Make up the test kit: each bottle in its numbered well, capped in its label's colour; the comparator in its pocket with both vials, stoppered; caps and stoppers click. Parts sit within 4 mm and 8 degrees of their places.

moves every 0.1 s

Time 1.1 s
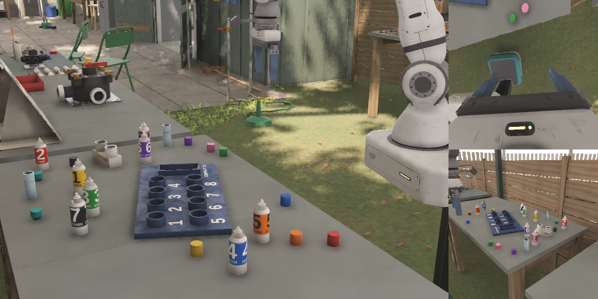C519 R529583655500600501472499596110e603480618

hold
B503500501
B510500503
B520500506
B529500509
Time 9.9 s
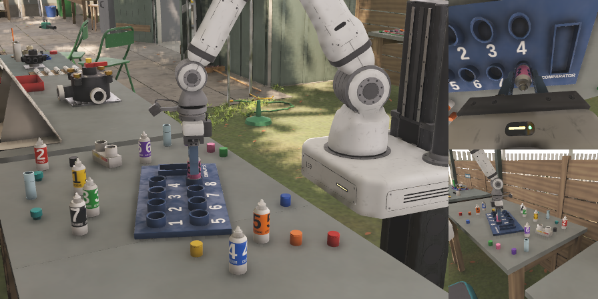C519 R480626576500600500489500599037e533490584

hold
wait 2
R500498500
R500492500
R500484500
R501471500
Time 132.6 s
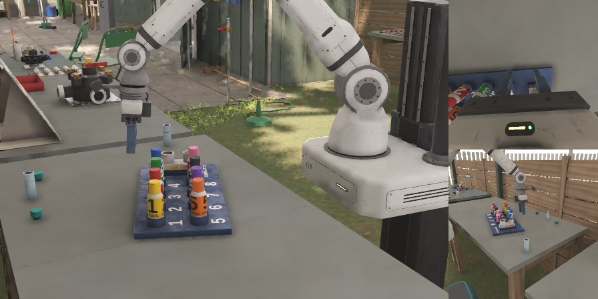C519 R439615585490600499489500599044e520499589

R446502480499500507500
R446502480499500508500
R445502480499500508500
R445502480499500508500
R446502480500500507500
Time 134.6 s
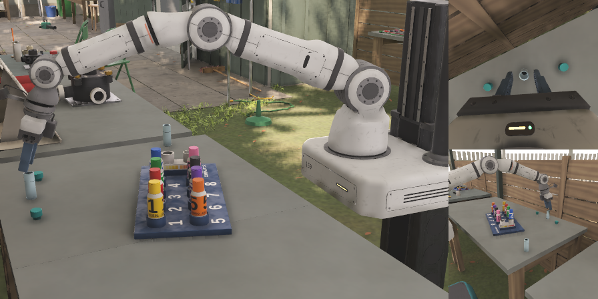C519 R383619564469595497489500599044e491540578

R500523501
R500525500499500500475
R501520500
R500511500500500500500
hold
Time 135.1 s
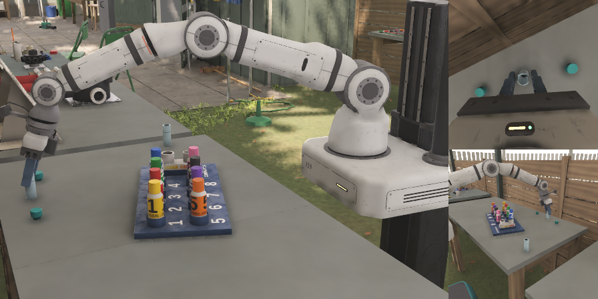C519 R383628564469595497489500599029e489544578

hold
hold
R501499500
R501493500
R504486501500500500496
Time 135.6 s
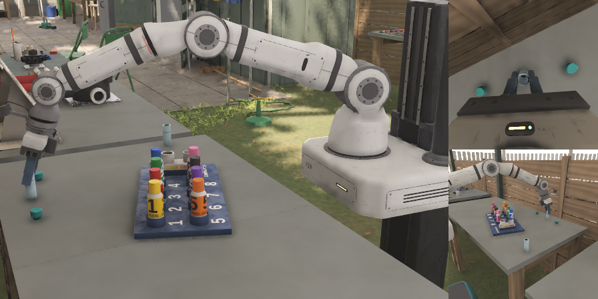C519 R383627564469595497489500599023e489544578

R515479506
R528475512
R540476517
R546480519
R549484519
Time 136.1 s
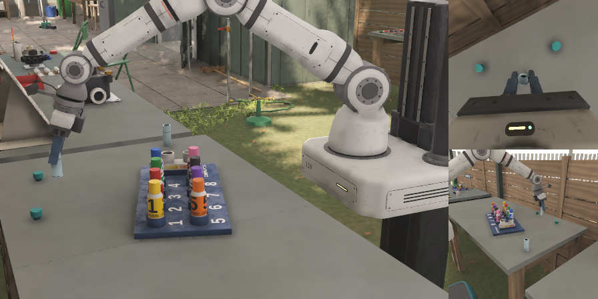C519 R400616571468595496489500599023e500521582

R550486519
R550488520
R549489521
R549489520
R550490519
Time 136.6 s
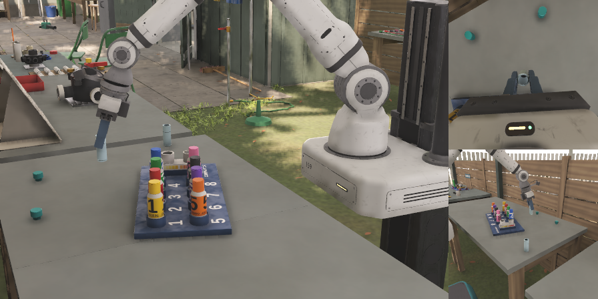C519 R425610582468595496489500599023e517501587

R550490520
R550490520
R550491520
R549493520
R547497519
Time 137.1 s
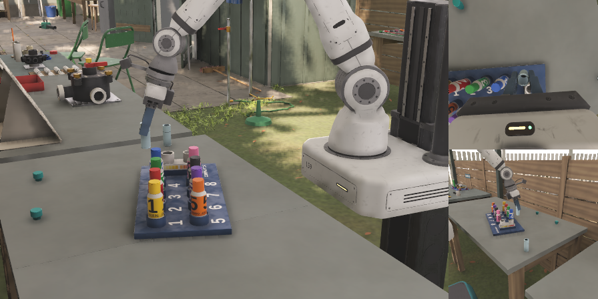C519 R451606592468595496489500599023e536488592

R542502517
R529507512
R515510506
R505507502
R502503501
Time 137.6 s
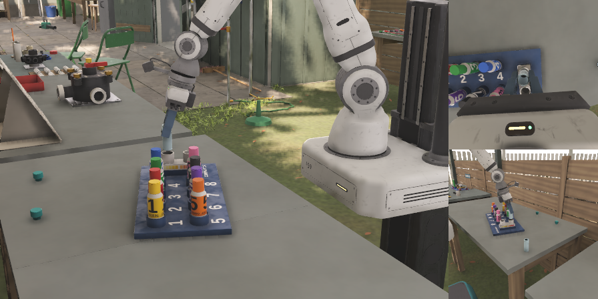C519 R461609596469595497489500599023e543485594

hold
hold
R500504500
R500507500
R500510500
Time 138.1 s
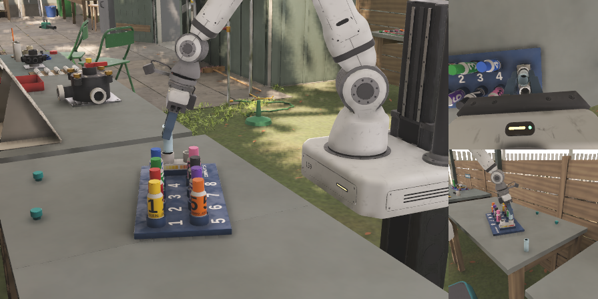C519 R462611597469595497489500599023e542485594

R500511500
R501511500
R500511500
R500510500
R500510500
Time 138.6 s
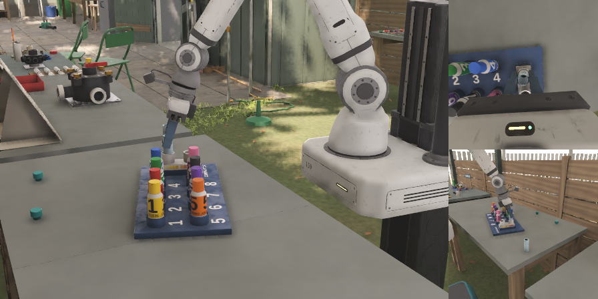C519 R462617597469595497489500599023e538487594

hold
hold
hold
R500500500500500500513
hold
hold
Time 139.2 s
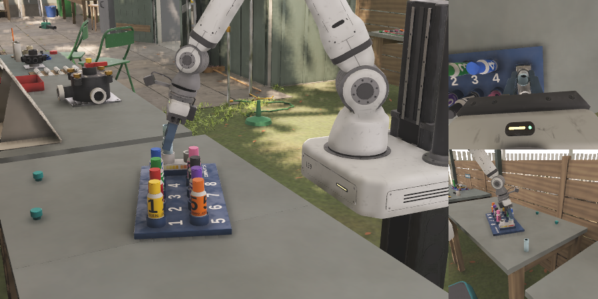C519 R462617597469595497489500599028e537488594

hold
hold
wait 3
R500496500
R500489500
R500480501
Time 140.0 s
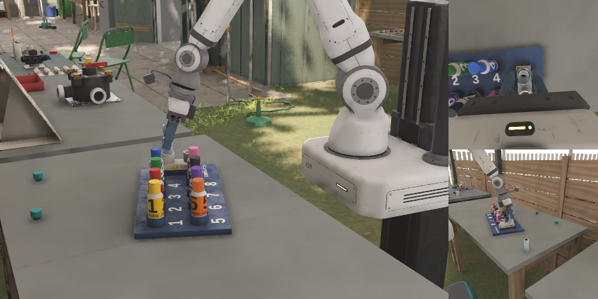C519 R462616597469595497489500599036e538487594

R500471502
R499472511500500499508
R498481526500500498500
R496493541500500496500
R495502551500500494500
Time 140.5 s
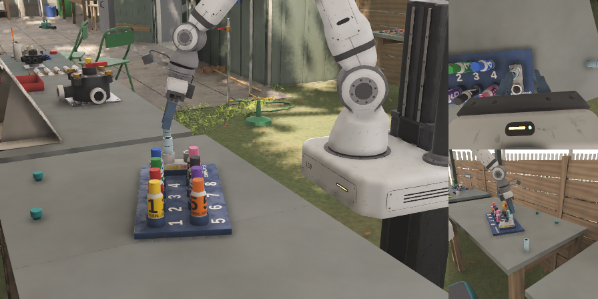C519 R461605606472596497489500599044e544484597

R495508554501500492500
R495511555501500491500
R495512554501500491500
R496512554502500491500
R496513554502500492500
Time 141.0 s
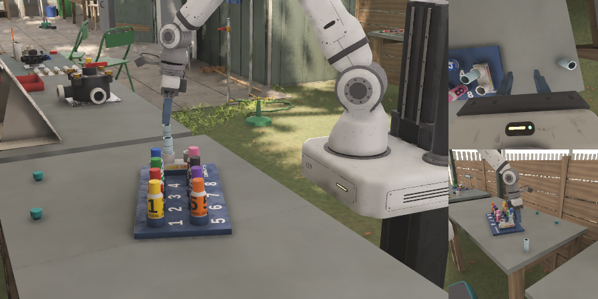C519 R458610634487599498489501599044e533492610

R496513554501500492500
R496513553501500492500
R495512550501500494500
R496510541501500496500
R498507529501501497500
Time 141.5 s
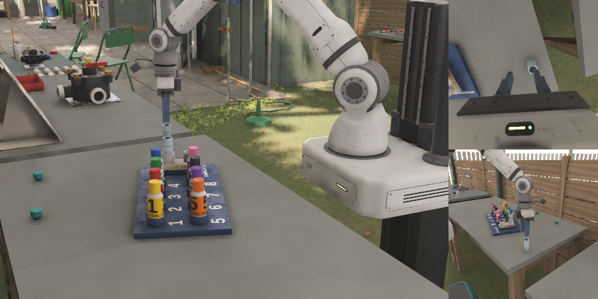C519 R456617660499600499489501599044e523503624

R499504516
hold
hold
hold
hold
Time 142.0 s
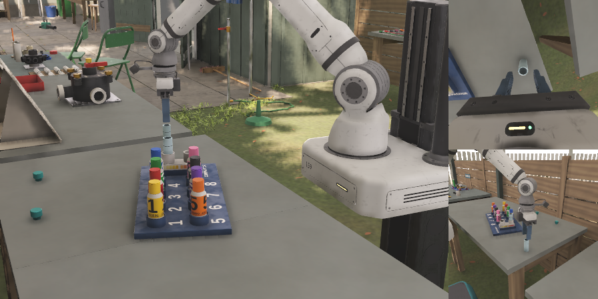C519 R456618664500600500490500599044e522505626

R499506500
R499514500
R500523499
R500526499500499500475
R500520500
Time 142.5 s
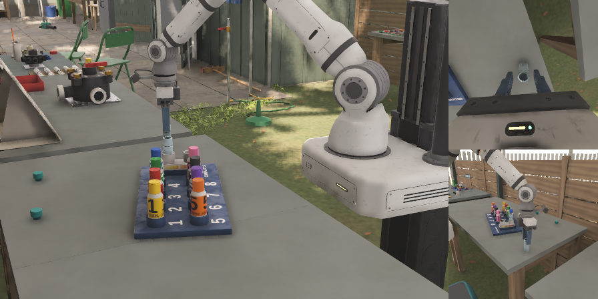C519 R455626664500600500489500599044e519509628

R500511500
hold
hold
hold
R500499500
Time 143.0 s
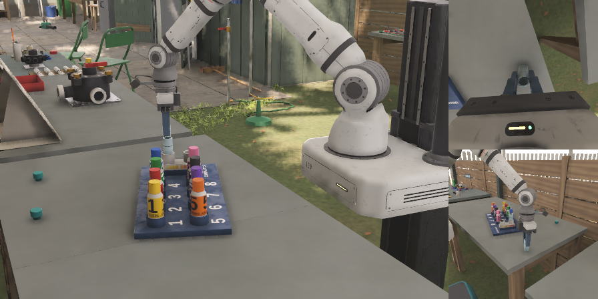C519 R455629664500600500489500599023e518510628

R501492499
R502484496
R506477482
R510474467
R514474455
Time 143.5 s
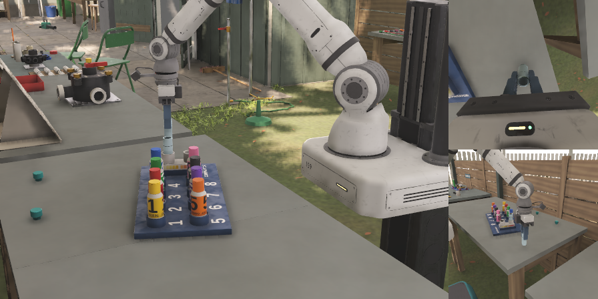C519 R458621657500600500489500599023e522503623

R516478450
R517482447
R517484446
R518485446
R517486446
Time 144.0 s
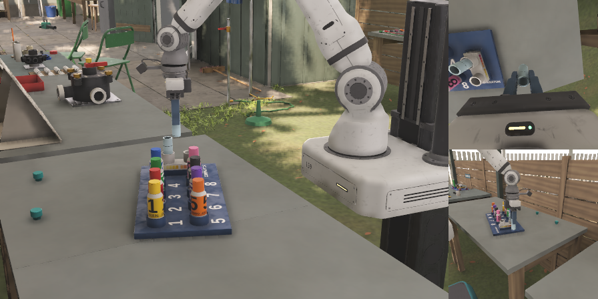C519 R466611630500600500489500599023e533491608

R517487446
R517489445
R517493447
R515498452
R511505466
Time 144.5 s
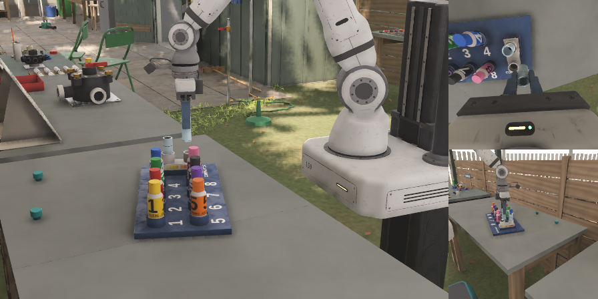C519 R475606603500600500489500599023e543485595

R506509481
R502508492
hold
hold
hold
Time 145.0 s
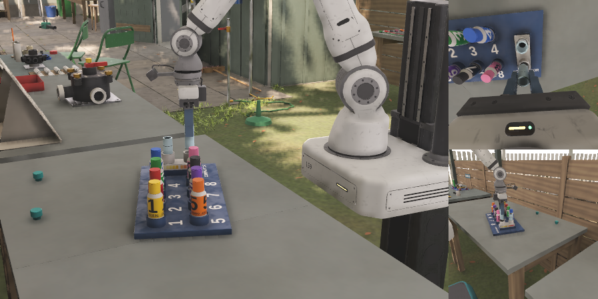C519 R477609598500600500489500599023e543485594

R500503501
R501507501501501500500
R501510501
R500511501
R500511501
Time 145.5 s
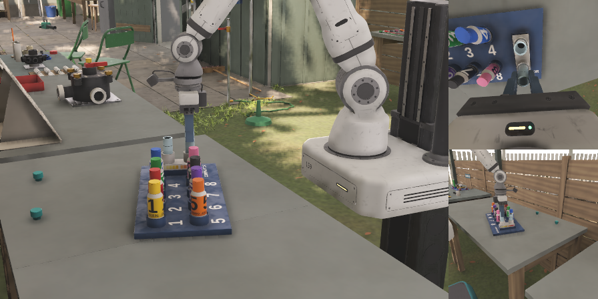C519 R477613598500600500490500599023e540486594

R500511500
R500510500
R500509500
R500506500
hold
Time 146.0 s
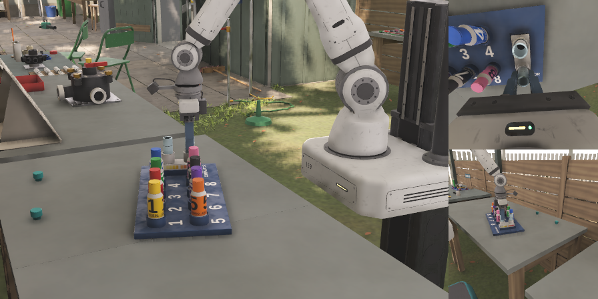C519 R477618598500600500490500599023e537488594

hold
hold
R500500500500500500513
R500499500
hold
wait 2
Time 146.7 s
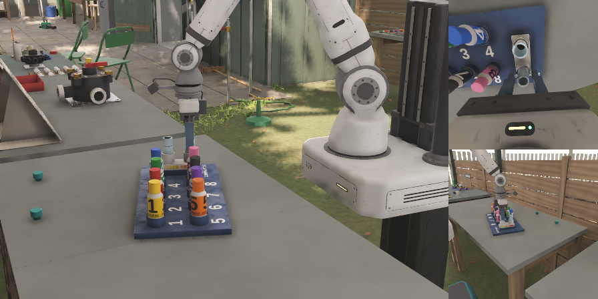C519 R477618598500600500490500599036e537488594

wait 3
R500496500
R500489500
R497480500
R492472500
R478475499500500501509
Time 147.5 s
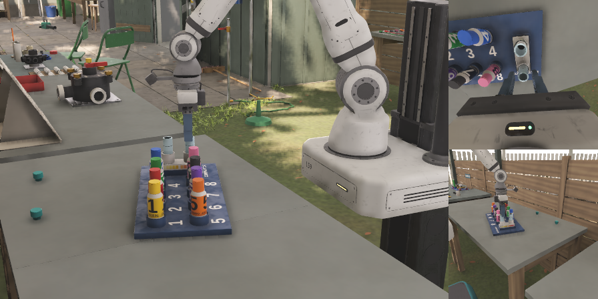C519 R475610598500600500490500599036e541485594

R460485498499500502500
R447497498499500503500
R442504498499500505500
R443508497500500506500
R443511497500500507500
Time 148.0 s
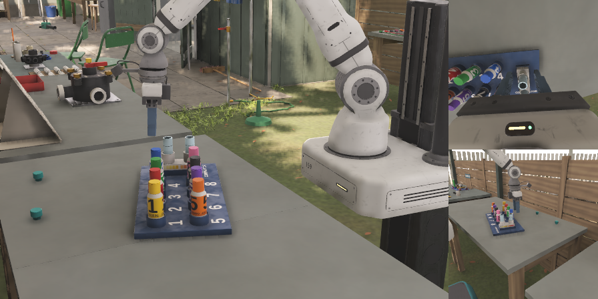C519 R450608597493600499490500599045e528493594

R442513497500500507500
R442514498499499507500
R443514498499499507500
R443515498499500507500
R442514497499500507500
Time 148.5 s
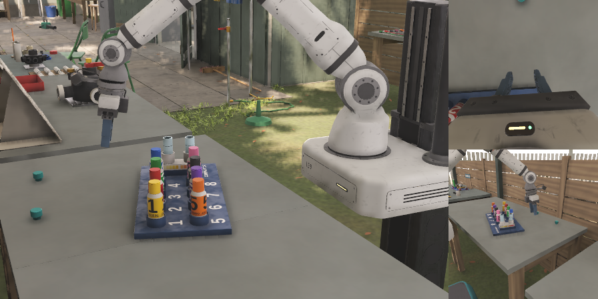C519 R421615595483598498489500599045e510508594

R442514497500500507500
R443514498500500507500
R443515498499500507500
R445516498499500506500
R448517498500500505500
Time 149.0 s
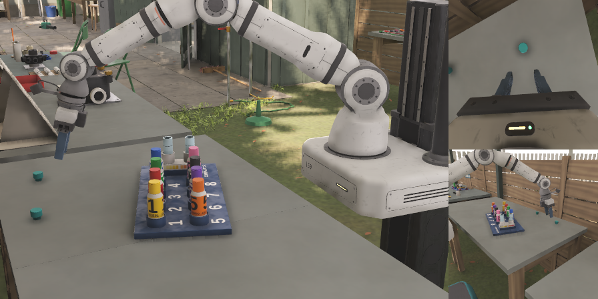C519 R395621594473596497489500599045e494530593

R458516498500500504500
R472514498
R485509499500500502500
R494504500
hold
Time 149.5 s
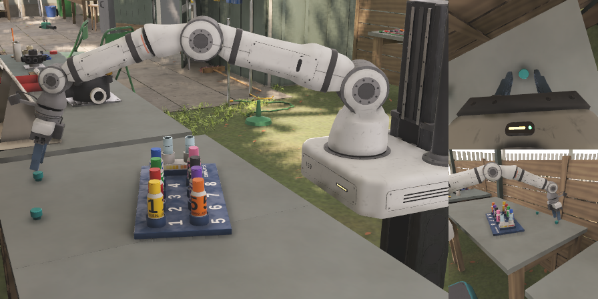C519 R379628593469595497489500599045e487548593

hold
hold
R500504500
R500508500
R500514501
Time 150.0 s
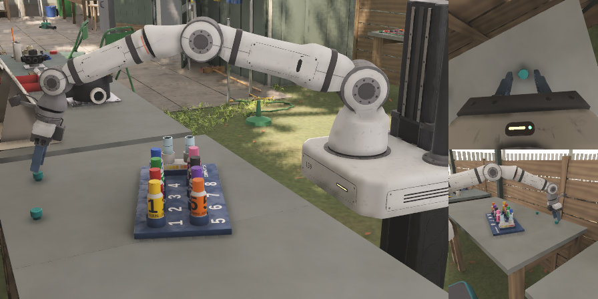C519 R379630593469595497489500599045e487549593

R500516501500500500467
R501513501
R500508500
R500503500
hold
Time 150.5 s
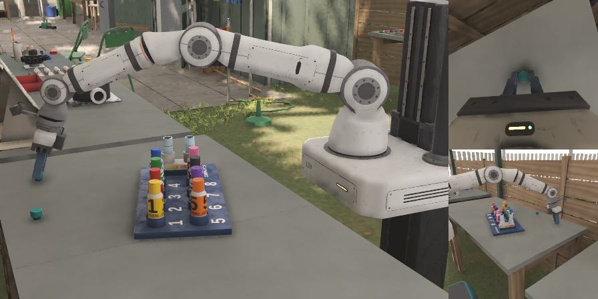C519 R379635593469595497489500599024e486551593

hold
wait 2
R501500500
R501495500
R504487500
R515477500
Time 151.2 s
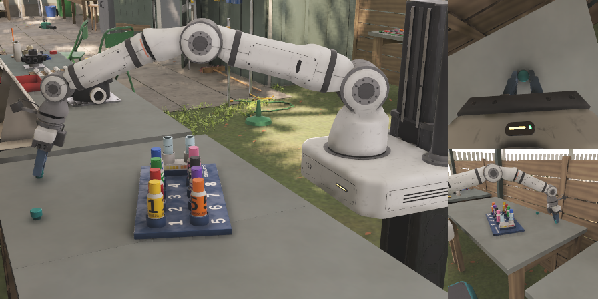C519 R380632593469595497489500599023e487549593

R529472501
R541471502
R548474502
R551478501
R552480501
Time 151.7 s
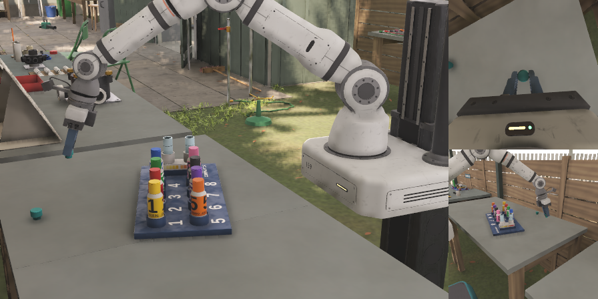C519 R402619594468595497489500599023e500520594

R552482502
R552483502
R553483502
R553483502
R552484502
